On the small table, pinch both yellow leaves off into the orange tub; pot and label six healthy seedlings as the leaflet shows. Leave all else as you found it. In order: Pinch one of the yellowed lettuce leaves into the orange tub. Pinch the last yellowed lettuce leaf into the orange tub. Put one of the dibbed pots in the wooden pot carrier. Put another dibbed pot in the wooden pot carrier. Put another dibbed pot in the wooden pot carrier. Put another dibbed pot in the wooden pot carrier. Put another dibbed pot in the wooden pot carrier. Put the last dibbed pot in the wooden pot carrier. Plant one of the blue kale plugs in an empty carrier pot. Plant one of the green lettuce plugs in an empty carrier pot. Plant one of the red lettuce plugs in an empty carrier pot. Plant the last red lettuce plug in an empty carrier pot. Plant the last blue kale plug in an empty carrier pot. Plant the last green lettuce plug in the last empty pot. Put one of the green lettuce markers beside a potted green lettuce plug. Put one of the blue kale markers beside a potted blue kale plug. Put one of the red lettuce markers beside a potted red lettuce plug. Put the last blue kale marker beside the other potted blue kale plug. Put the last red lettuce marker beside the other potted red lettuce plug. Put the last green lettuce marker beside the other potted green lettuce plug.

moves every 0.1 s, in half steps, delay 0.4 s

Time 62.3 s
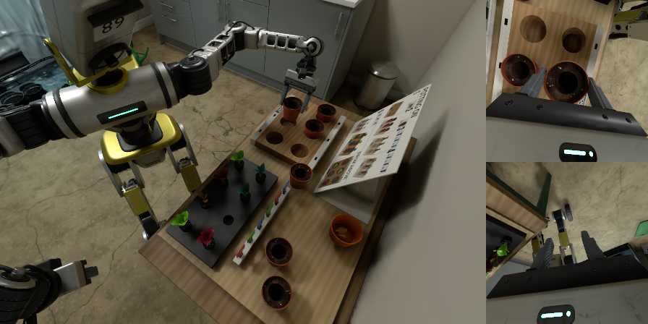C554 R407648277486594531409500458054e348582285 L543659429476591465418500557075e490613476

L499510498
L497522500498500501500
L497532500
L500538500
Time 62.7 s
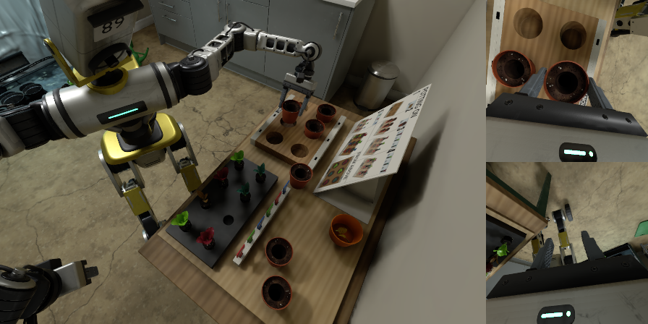C554 R407648277486594531409500458054e348582285 L543662429476591466418500558075e489614476

L500536500
L500528500e503510497
L500516500e503510497
L500504500500500500515e502504499
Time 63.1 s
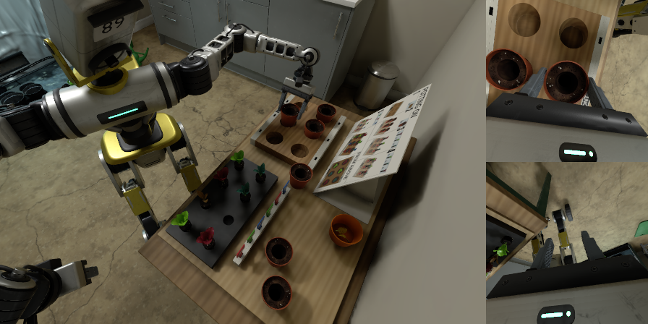C554 R407648277486594531409500458054e348582285 L542668429475590465418500558075e489615476

hold
hold
hold
hold
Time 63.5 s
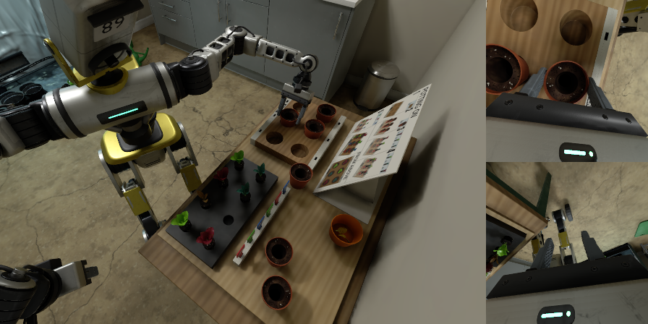C554 R407648277486594531409500458054e348582285 L542672429475590465418500558075e490616475

hold
L503490503
L504478507
L507460512
L512450511
L507456489
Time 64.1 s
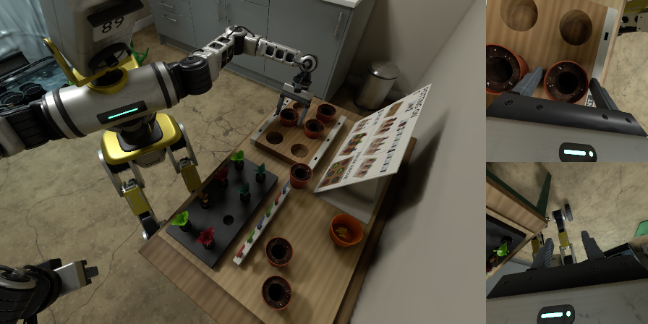C554 R407648277486594531409500458054e349582285 L542671429475591465418500558090e490616475

L498468460e513500494
L490482428e522504489
L485492406e531500484
L483498395e542496478
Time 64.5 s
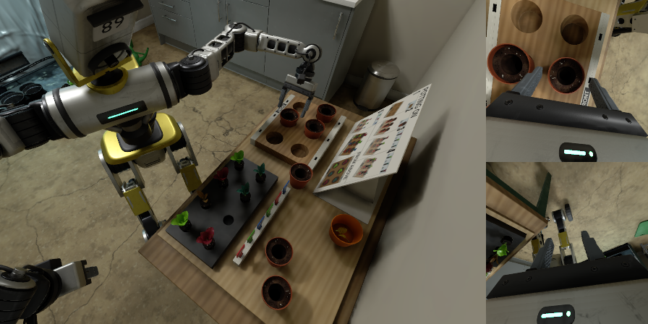C554 R407648277486594531409500458054e349582285 L544662430476591465418500558090e491613475

L482498393e544500474
L480496394
L483496395
L481498396
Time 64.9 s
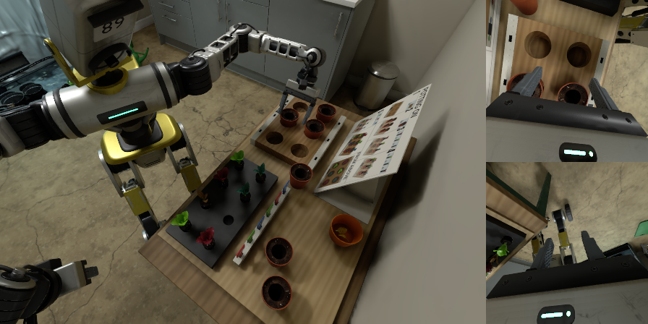C554 R407648277486594531409500458054e348582285 L542660411475591466418500558090e497613472

L483496395500500500500
L481496396e559496443
L481496396
L483496395
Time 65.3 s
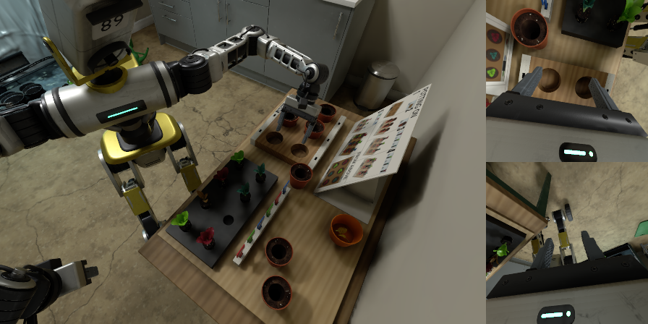C554 R407649277486594531409500458054e349581285 L538659388475591466418500558090e509611464

L483496395
L483496395
L481496396
L481496396
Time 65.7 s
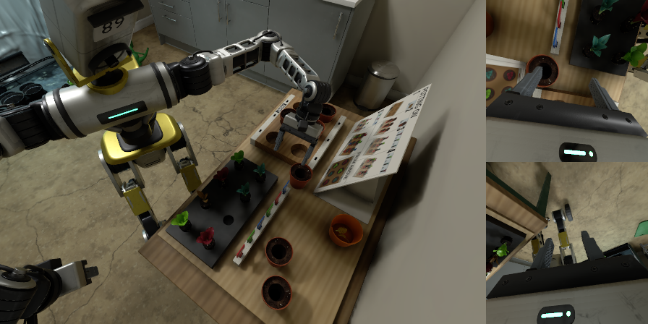C554 R407648277486594531409500458054e349582285 L535658365475591466419499558090e522609450

L483496395
L483498395
L483498395e514486400
L481496396
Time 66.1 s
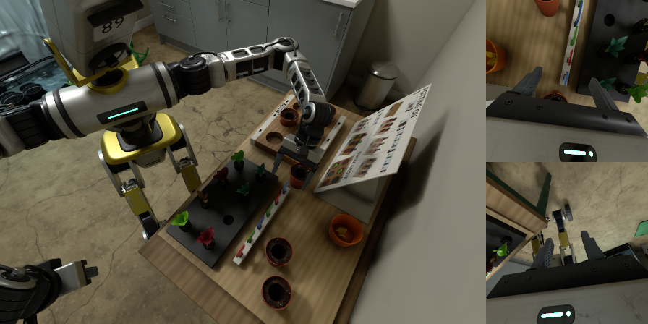C554 R407648277486594531409500458054e349582285 L531658341475591466419499558090e532607431

L483494395
L481496396
L481496396
L483496395
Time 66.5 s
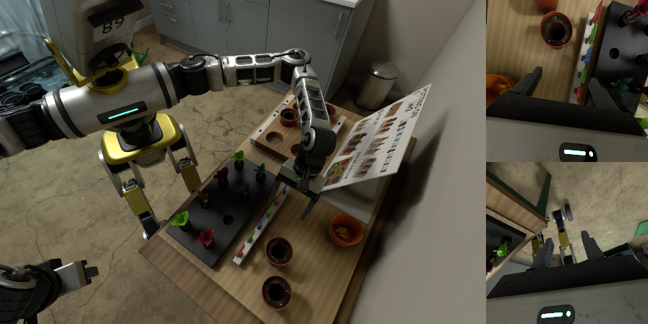C554 R407648277486594531409500458054e349582285 L528657318475591466419499558090e536604408

L484500396
L481512402
L479526411
L483534439
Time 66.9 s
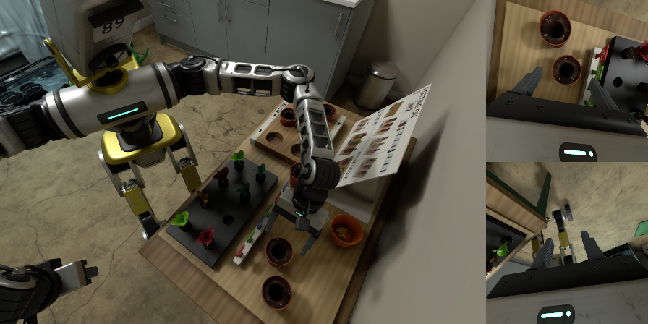C554 R407648277486594531409500458054e349582285 L524656295475591466419499558090e533604385

L490534466
L497522487
hold
hold
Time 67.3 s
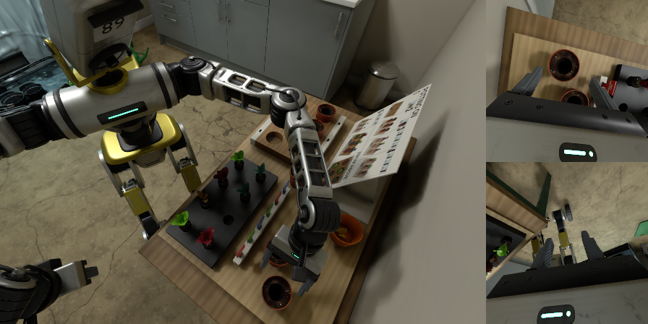C554 R407648277486594531409500458054e348582285 L520661276475591467419499558090e524607366

hold
hold
hold
L499512498
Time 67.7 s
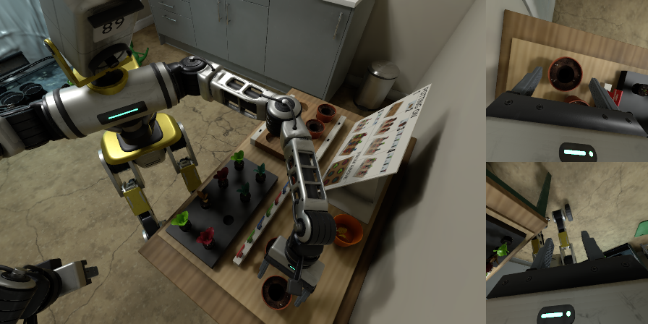C554 R407648277486594531409500458054e348582285 L519664275475591466418500558090e523608364

L497524497
L495536494
L495540491
L495538491
L495528494
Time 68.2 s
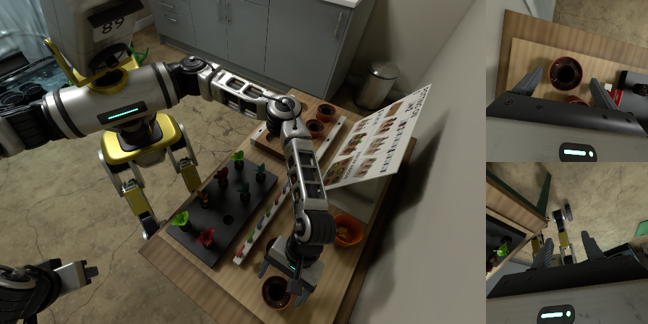C554 R407648277486594531409500458054e348582285 L519665274475591466418500558090e523609364

L497514497
hold
L500500500
L500500500500500500482
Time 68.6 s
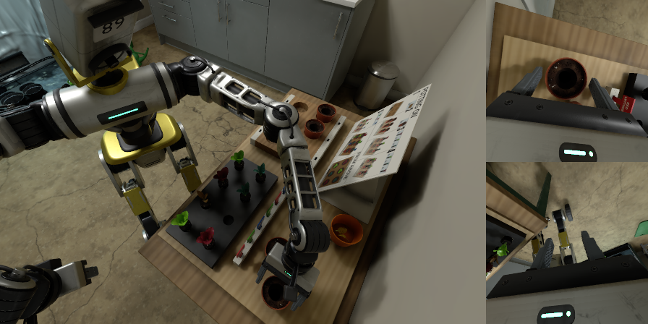C554 R407648277486594531409500458054e348582285 L518673273475591466418500558090e521613362

hold
L500500500
hold
hold
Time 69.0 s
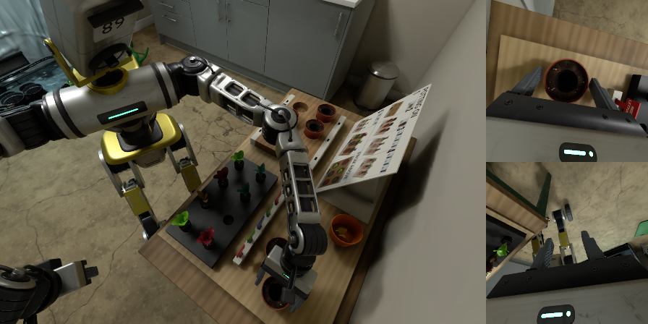C554 R407648277486594531409500458054e348582285 L518674272476591466418500558088e521614362

L500500500500500500497
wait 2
L500478500
L501454502
L512428505e512456511
L524414514e511452514
L536406528
